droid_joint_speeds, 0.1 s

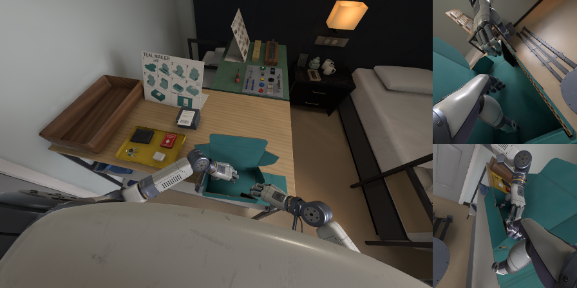R joints -26 38 -15 122 61 -47 -47, 287 -143 929, 4 20 -98, 48 86 20, 74, tips 15 3 125, 21 92 125, 4 91 125, -12 91 122, -28 93 108. L joints 8 26 -45 105 46 -61 -46, 361 28 896, 8 -1 -100, -9 100 -1, 90, tips 15 6 124, 20 -98 126, 4 -99 125, -13 -99 122, -27 -98 106. Torso joints 904. Base. Head 11 57. Camera 115 14 1602, 53 11 -84, 20 -98 0

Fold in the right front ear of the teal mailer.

[-0.34, 0.00, 0.32, 0.17, -0.13, 0.27, 0.17, 0.23, 0.000, 0.000, 0.000, 0.000, 0.000, 0.000, 0.000, 0.000, 0.000, 0.000, 0.000, 0.000, 0.000, 0.000, 0.000, 0.01, -0.01, 0.00, -0.02, 0.00, 0.00, 0.00, 0.22, 0.000, 0.000, 0.000, 0.000, 0.000, 0.000, 0.000, 0.000, 0.000, 0.000, 0.000, 0.000, 0.000, 0.000, 0.000, 0.001, 0.000, 0.000, 0.00, 0.00, 0.00]
